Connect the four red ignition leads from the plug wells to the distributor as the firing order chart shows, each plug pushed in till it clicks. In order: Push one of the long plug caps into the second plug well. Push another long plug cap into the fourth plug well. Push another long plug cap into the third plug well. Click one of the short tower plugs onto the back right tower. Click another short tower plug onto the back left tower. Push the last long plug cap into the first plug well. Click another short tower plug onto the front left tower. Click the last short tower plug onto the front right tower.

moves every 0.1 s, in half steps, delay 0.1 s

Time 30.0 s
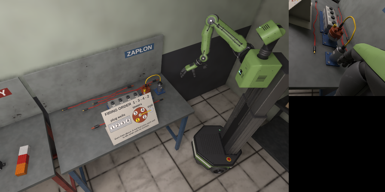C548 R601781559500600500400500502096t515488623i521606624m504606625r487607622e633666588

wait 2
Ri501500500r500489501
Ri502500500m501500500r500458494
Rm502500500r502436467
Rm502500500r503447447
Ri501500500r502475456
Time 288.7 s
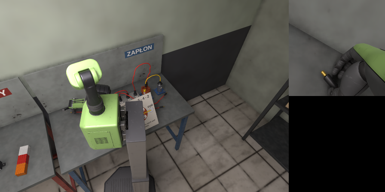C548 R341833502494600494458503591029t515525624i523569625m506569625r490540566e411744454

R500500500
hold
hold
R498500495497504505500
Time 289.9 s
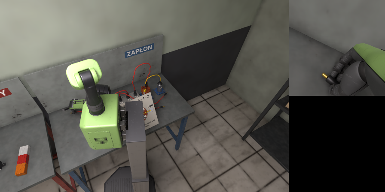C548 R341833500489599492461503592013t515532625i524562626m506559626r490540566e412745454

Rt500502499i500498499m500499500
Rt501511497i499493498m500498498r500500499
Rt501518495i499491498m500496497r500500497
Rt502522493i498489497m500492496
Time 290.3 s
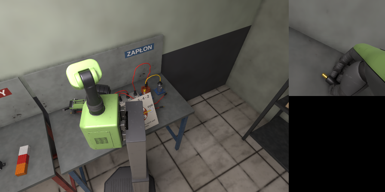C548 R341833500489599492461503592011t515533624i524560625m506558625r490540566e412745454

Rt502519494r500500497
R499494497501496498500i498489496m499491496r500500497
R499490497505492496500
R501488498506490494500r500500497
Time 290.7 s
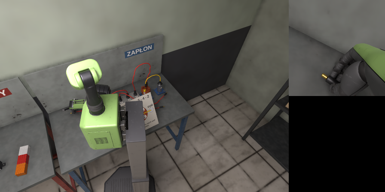C548 R341832500490599493459502591009t515535624i524560626m506558625r490540561e413745454

R501490498508486490500
R502494496508482489500r500501497
R500494496508482490500
R500496496508482490500
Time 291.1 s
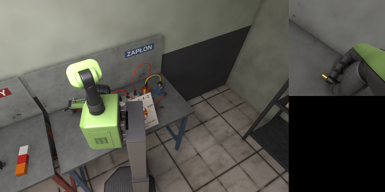C548 R341831500498600498449501586009t515534624i524560626m506558625r490541558e415746455

R502496496508482489500r500501498
R502496496507482488500
R502498496507482488500
R502498496505484491500r499501499
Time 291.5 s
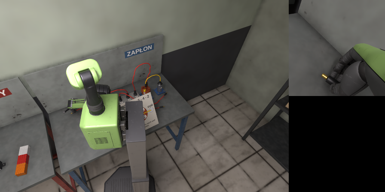C548 R342830499506600503438501578009t515534624i524560626m506558625r490542556e415746455

R501498498506488494500
hold
R500500500501498498500
hold
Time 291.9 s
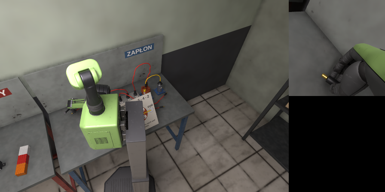C548 R342830499510599507432502573009t515534624i524560626m506558625r489543555e415746455

R499500497
B499500499
B491500490
B478500476
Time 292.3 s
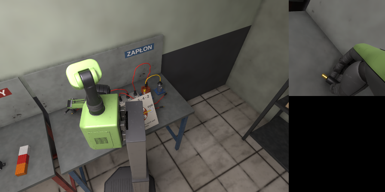C548 R343830499511599507432502574009t515534624i524560626m506558625r489543555e416746455

R508496502 B471501468
B475501472
hold
R489502495
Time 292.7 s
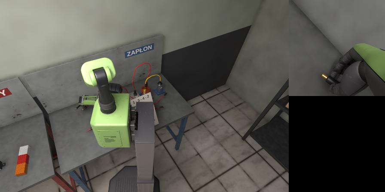C548 R367829510510599506439501579009t515534624i524559626m506558625r489543555e434746459

hold
hold
R505498502
hold
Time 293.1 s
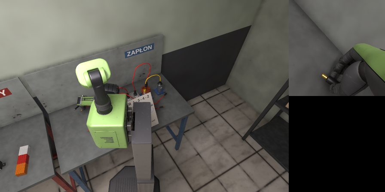C548 R362830508511599506438502579009t515534624i524559626m506558625r489543555e433746459

hold
hold
hold
Rt504517494i498489496
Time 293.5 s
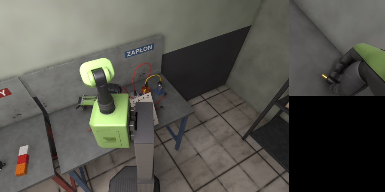C548 R363830509511599506438502579009t515534624i524559626m506558625r489543555e433746459

hold
hold
hold
hold
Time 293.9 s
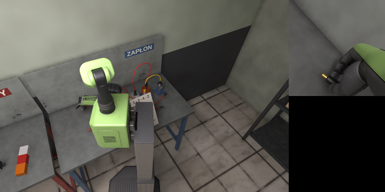C548 R364829509511599506438502579009t515534624i523559626m506558625r489543555e433746459

hold
hold
hold
hold
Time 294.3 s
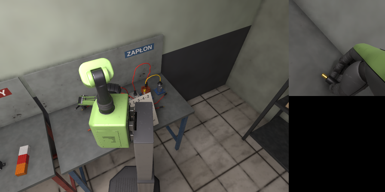C548 R364830509511599506438502579009t515534624i523559626m506558625r489543555e433746459

R500502500498504504500
R500506500497506507500
R503508499497508512500t502517495
R503508499496508514500
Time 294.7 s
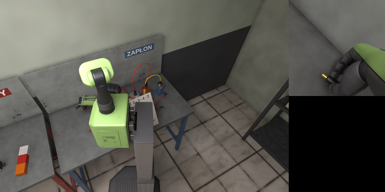C548 R363830509507600504441501581009t515534624i523559626m506558625r489543555e433746459

R503508499497508512500
R503508499495508511500
R501506498495508511500
R500506500495508511500
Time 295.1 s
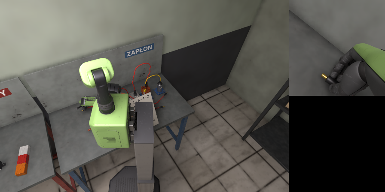C548 R364832508497600501447498585009t515534625i523559626m506558625r489543555e435747459

R502504501496506509500
R503504499497504507500
R501502498498502504500
hold
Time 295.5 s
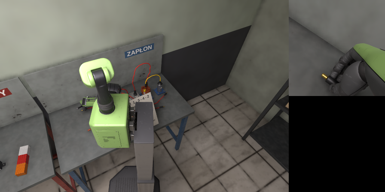C548 R364833508492600499450497587009t515534625i523559625m506557625r489543555e436747459

R500502500
hold
hold
R500504500t502514496i499491497m500494497
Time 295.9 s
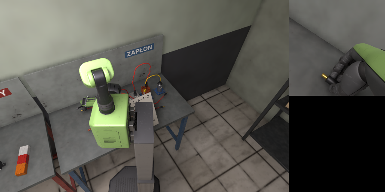C548 R364833508492600499450497587009t515534625i523559625m506557625r489543555e436747459

R500506500t501511497i499492498m500495498
R500508500t501509497i499493497m500496498
R500510500t501508498i499495498m500497499
Rt501507498m500498499r501500501
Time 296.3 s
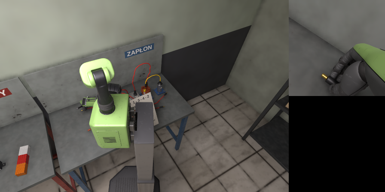C548 R363833508491600499450497587010t515533625i524559625m506557625r489543555e435747459

Ri499497499
Rt501507498m500499499r500499502
Rm500499500r500499502
Rt501506499r500499502
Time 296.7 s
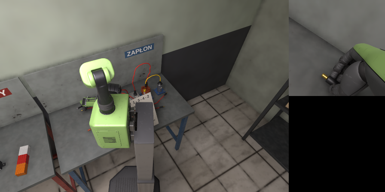C548 R363833508491600499450497586011t515532625i523559625m506558624r490542557e435747459

Ri500497500m500499500r500500502
hold
Rr500500501
hold
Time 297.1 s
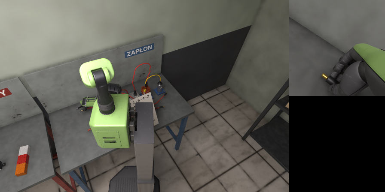C548 R363833508491600499450497586011t515532625i524560626m506558625r490542559e435747459

Rt501511497i499494498m500497499
Rt502518494i498491496m500494497
R502508501t502520493i498490496m500492497r500501498
hold
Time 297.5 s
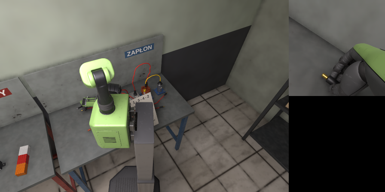C548 R363834508492600499450497586010t515533625i523559625m506558625r490542559e435747459

R500500500r500501497
R500486500i499490497
R498470499502500501500
R499456497504500502500
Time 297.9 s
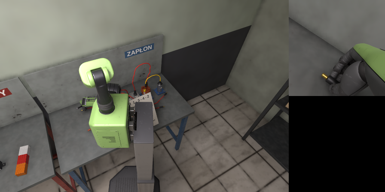C548 R363832508492600499450497587010t515534624i524559625m507558625r490543556e437747459

R499452497507496499500
R499450502510490493500
R498450504513486490500
R502450501514484489500
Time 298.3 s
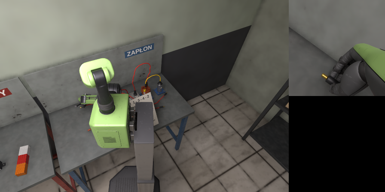C548 R363821509494600505446493584010t515534624i524559626m507558625r490543556e444746463

R507446499515484485500
R511444496515482485500
R510444498517482486500
R510442498517482486500
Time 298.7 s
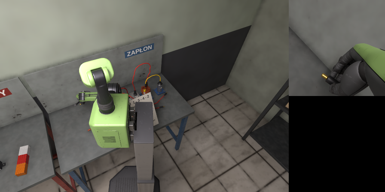C548 R365809509503599517435489575010t515534624i524559626m507558626r490543556e450744467

R507440499518482484500
R506438501520480485500
R508434501520480485500
R511432500520480485500t503518494i498489496m499491496
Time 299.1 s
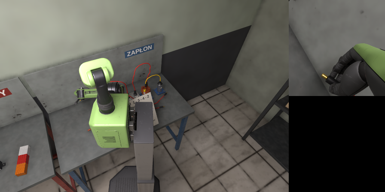C548 R368793510511593534422487561010t515534624i524559626m507558626r490543556e455737475

R511430500523480484500
R510430502523480484500
R510432502523480484500
R508436501523482484500
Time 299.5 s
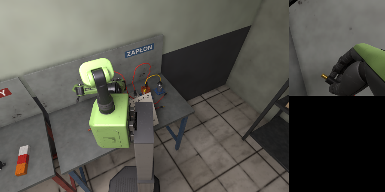C548 R370777511515584552412488546010t515534624i524559626m507558626r490543556e458729482

R508446501519486487500
R506458501516488489500
R504474500510492491500
R502488501
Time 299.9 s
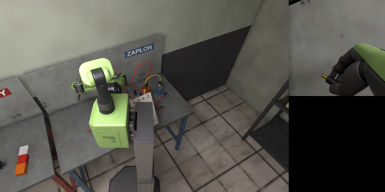C548 R372768512517577562407490537010t515534625i524559626m507558626r490543556e459724486

hold
hold
hold
hold
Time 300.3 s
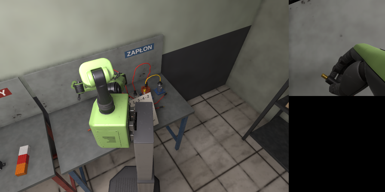C548 R372767512517576563407491536010t515534625i524559626m507558626r490543556e459723486

hold
Rt504519494m499491495
hold
B502500495
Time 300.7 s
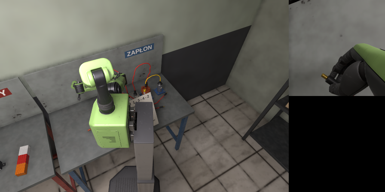C548 R372767512517576563407491536010t515534625i524559626m506558625r490543556e459723486

B510500482
B520499464
R496502500 B527499445
R497504503 B532498434
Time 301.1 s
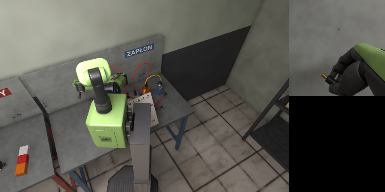C548 R375767518521576562410491542009t516534625i525559626m506557625r490543556e459723487

R501502503500502500500 B533497432
B530498438
Rt503519493i497489496m500493497 B523498453
R500496498 B514499470
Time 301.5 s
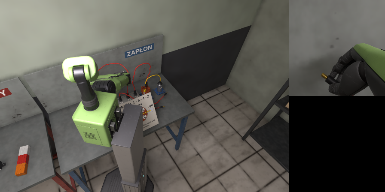C548 R388767534532576557419491558009t516534625i524559626m506557625r490543556e466723489

hold
R501496496500498500500
hold
hold
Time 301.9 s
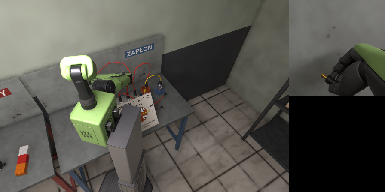C548 R392767537534576556421491560009t516534625i523558625m507557625r490543556e469723489

hold
hold
hold
hold
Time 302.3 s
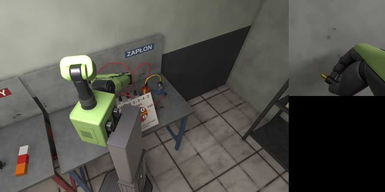C548 R392767537534576556420491560009t516534625i523558625m507557625r490543556e469723489

hold
Rt501518494
hold
hold
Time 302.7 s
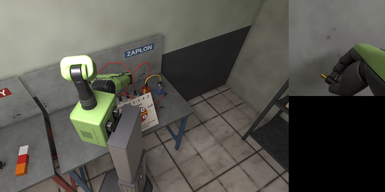C548 R392767537534576556420491560009t516534625i523558625m507558625r490543556e469723489

hold
hold
hold
hold
hold
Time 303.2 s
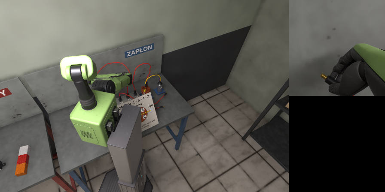C548 R392767537534576556420491560009t516534625i523558625m507558625r490543556e469723489

hold
hold
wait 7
R500502500
R500512500e500512500
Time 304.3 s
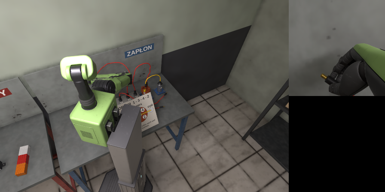C548 R392767537534576556420491560009t516534625i523558625m507558625r490543556e469723489

R500528498e500528500
R500542498e500542500
R498550500e500548498
R498552500e498548498
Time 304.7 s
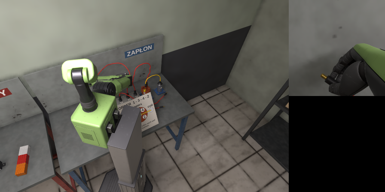C548 R392773537534576556420491560009t516534625i523558625m507558625r490543556e469729488

R500548500e500546498
R500544498e500544500
R500546498e500544500
R498546500e500544500
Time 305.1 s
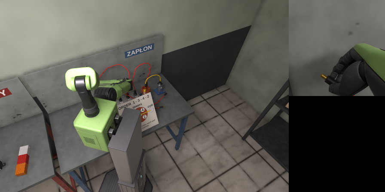C548 R392784537534576555420492560009t516534625i523558625m507558625r490543556e469739488

R498544500e500544500
R498538498e500540502
R500526498e499532504
R500512500e499518504
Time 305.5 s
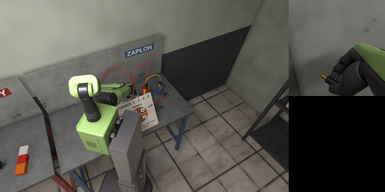C548 R392794537533576555420491560009t516534625i523558625m507558625r490543556e469751488

R500502500
hold
hold
Rt501518494i499491497m499493497
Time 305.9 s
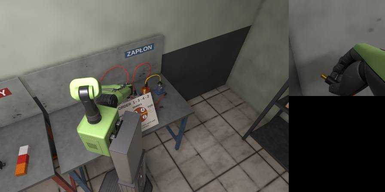C548 R392795537534576556420491560009t516534625i523558625m507558625r490543556e469751489

hold
hold
hold
hold
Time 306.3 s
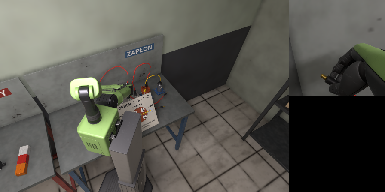C548 R392795537534576556420491560009t515534625i524558625m506558625r490543556e469751489

hold
hold
R515498506501506494500
R532498515502512486500
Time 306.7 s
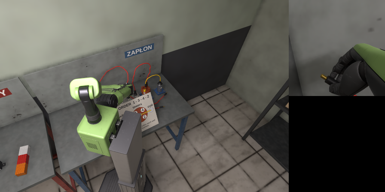C548 R392795537534576556421492560009t515534625i524558625m506558625r490543556e469751489

R547496521503518480500
R559494525504524476500
R563492526504526474500
R565492526504526474500
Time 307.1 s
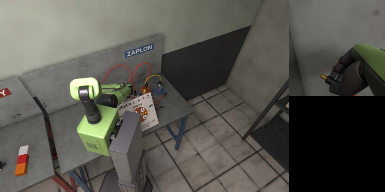C548 R402794541551569552428500570009t515534625i524558625m506558625r490543556e468751489

R565492524504526474500
R567490522502526474500
R567490522502526476500
R567492522502526476500
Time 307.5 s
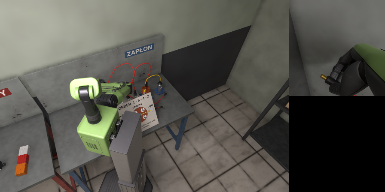C548 R419792546574555539447513584009t515534625i524558625m506558625r490543556e467749491

R569492523501528478500
R569490523499528478500
R569492523499528478500
R572492521499528480500
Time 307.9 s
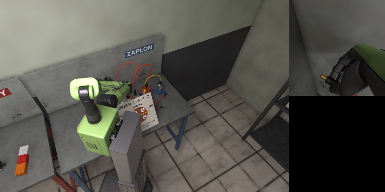C548 R433790550587542524466519592009t515534625i524558625m506558625r490543556e466748491

R572492519499530480500
R572494519497530481500
R572496517496528483500
R573496515498528484500
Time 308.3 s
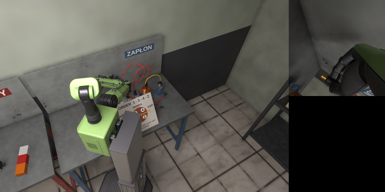C548 R449788554596529502490524596009t515534625i524558625m506558625r490543556e465747492

R571496513498526486500
R569498510498526488500
R567498510498526490500
R566498508499524492500
